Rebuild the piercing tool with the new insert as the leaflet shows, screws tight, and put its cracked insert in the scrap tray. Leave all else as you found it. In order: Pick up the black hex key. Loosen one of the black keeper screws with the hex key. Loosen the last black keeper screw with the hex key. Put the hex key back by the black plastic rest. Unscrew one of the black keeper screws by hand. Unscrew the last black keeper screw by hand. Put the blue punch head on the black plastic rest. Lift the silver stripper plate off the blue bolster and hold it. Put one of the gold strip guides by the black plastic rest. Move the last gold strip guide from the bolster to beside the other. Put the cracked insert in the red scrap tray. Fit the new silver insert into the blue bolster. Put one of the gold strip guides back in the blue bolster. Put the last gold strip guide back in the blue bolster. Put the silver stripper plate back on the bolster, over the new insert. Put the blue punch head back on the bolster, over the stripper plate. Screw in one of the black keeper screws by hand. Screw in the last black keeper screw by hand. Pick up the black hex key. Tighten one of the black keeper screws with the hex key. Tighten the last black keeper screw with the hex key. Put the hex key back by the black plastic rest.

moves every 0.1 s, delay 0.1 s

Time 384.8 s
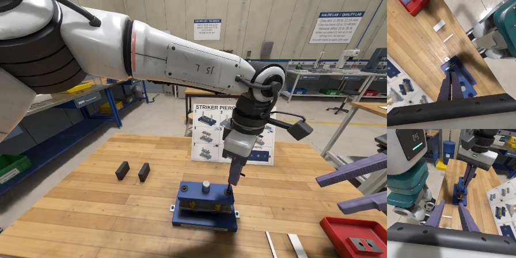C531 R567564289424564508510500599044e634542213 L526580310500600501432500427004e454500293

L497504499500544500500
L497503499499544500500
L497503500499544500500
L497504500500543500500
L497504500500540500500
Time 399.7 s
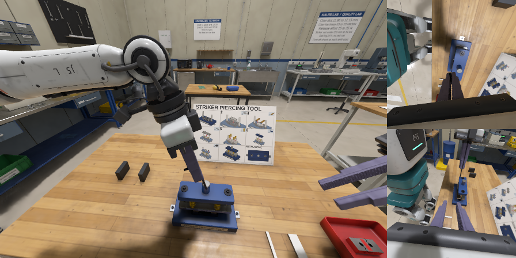C531 R566564289424564508510500599029e634542213 L503568303534594496469515594004e405514295

R498500501 L516494486484465489500
R487498502 L517495487482466490500
R474496504 L518498490480467490500
R463494507 L519501493479468490500e494499496
R456493508 L519502496479470490500e496499497
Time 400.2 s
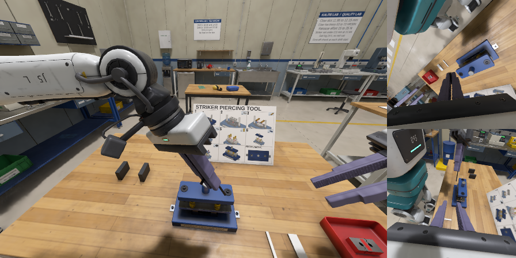C531 R559562290424564508510500599029e633540218 L512566297554584495427549547004e401513293

R454493508 L515501498483477492500
R454496508 L510501499488485495500
R455505507 L505501500493492497500
R459512506 L503501500497497499500
R470513504 L501500500499499499500
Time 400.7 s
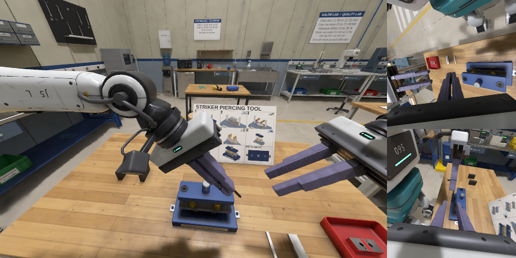C531 R534562295424565507510500599029e631536234 L518567296564577494424564509004e400514293

R482510502 L501500499
R491507501 L500500499500499500500
R496504500
R498502500500501500500 L500500500
hold
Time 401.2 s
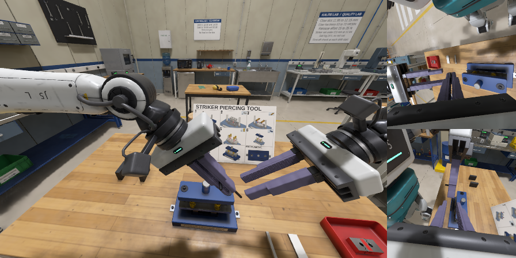C531 R526566296424564508510500599029e630536238 L518567295564576494424564508004e400513293

hold
hold
R493506502e498497505
R486513504e495496512
R484514504
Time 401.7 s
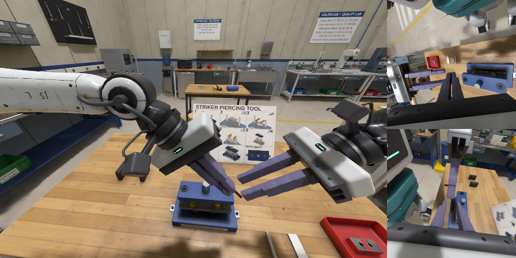C531 R523569297424564508511500599029e629535240 L518567295564577494424564508004e400513293

R486512502
R492506500
hold
R500500500
hold
R500500501500500500470
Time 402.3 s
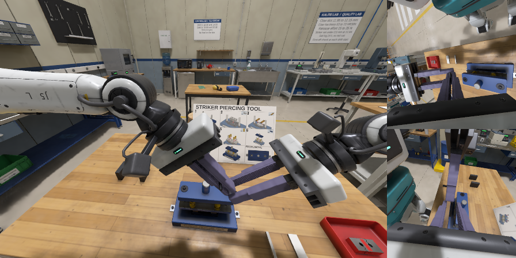C531 R520572297424564508511500599029e628535243 L518567295564577494424564508004e400513293

hold
R500500500
hold
hold
hold
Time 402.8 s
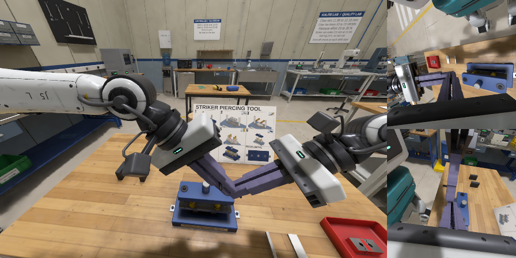C531 R520572297424564508511500599004e628535243 L518567295564577494424564508004e400514293

hold
hold
L500500500500500500515
hold
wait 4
L495494500
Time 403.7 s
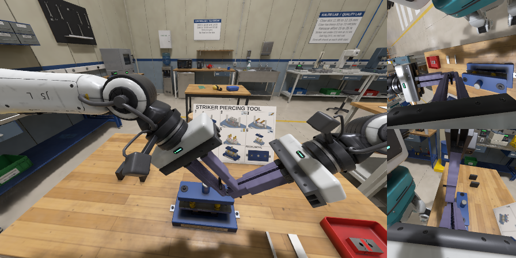C531 R520572298424564508511500599004e628535243 L518567295564577494424564508019e400514293

L487484501
L478475502
L470469502500500501500
R503502499504496498500 L462474501500500505500
R508506497512488494500 L455488500501500511500
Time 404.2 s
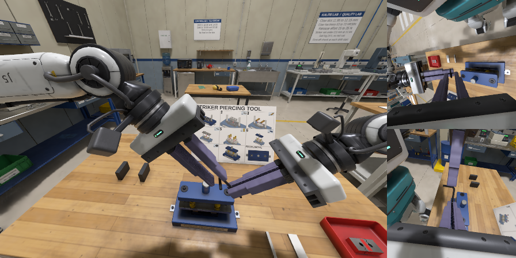C531 R520573297424565508509498600004e628535243 L505555296562578494422562508019e390513286

R512510496520481491500 L450499499501500515500
R515513495524476488500 L447505498501500517500e487495483
R517514495525473487500 L446507498501500518500e488495484
R518514495525471487500 L446507498501501518500e490497486
R518515494523469487500 L446506498501500518500e492498488
